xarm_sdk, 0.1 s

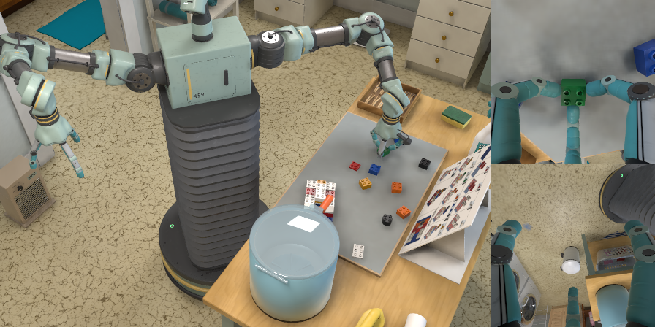R 320 -476 340, 0 0 -100, 0 100 0, 142, tips 0 -82 147, 71 41 147, -71 41 147. L 278 581 23, 0 0 -100, 75 -66 0, 32, tips 0 27 132, 21 -13 132, -17 -10 132. Base. Camera 1474 -262 1426, -66 18 -73, 28 96 -1
right.set_servo_cartesian([320.5, -476.3, 339.8, 179.8, -0.1, 179.9])
right.set_gripper_position(850)
right.move_thumb(0.0, -81.8, 146.7)
right.move_index(70.7, 40.7, 146.7)
right.move_middle(-70.7, 40.7, 146.7)
left.set_servo_cartesian([277.9, 581.2, 23.0, 179.8, -0.1, 48.4])
left.set_gripper_position(190)
left.move_thumb(0.0, 26.6, 132.2)
left.move_index(21.4, -13.0, 132.1)
left.move_middle(-17.1, -10.1, 131.9)
base.move(0.0, 0.0, 0.0)

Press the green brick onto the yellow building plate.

right.set_servo_cartesian([320.7, -476.4, 339.7, 179.8, -0.1, 179.9])
left.set_servo_cartesian([278.1, 581.1, 23.0, 179.8, -0.1, 48.4])
left.set_gripper_position(96)
left.move_thumb(0.0, 22.5, 130.9)
left.move_index(17.1, -9.9, 130.0)
left.move_middle(-13.8, -8.2, 129.9)
base.move(0.0, -0.1, 0.0)
